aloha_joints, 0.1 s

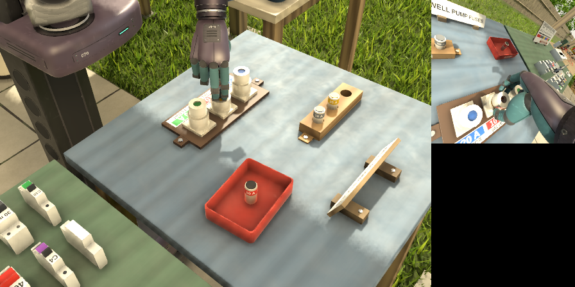R joints 28 49 70 119 94 -82 -43, 457 73 70, -1 0 -100, 59 -81 0, 41, tips 15 19 124, 23 75 125, 6 75 125, -10 41 66, -21 39 59. Torso joints 684. Camera 937 -513 659, -46 54 -71, 79 62 -5
[0.496, 0.849, 1.216, 2.076, 1.635, -1.431, -0.751, 0.43, 0.015, 0.019, 0.124, 0.023, 0.075, 0.125, 0.006, 0.075, 0.125, -0.010, 0.041, 0.066, -0.021, 0.039, 0.059, 0.684]

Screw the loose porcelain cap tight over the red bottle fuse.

[0.739, 0.821, 1.321, 2.241, 1.378, -1.118, -1.169, 0.43, 0.015, 0.019, 0.124, 0.023, 0.075, 0.125, 0.006, 0.075, 0.126, -0.010, 0.041, 0.065, -0.021, 0.039, 0.059, 0.683]
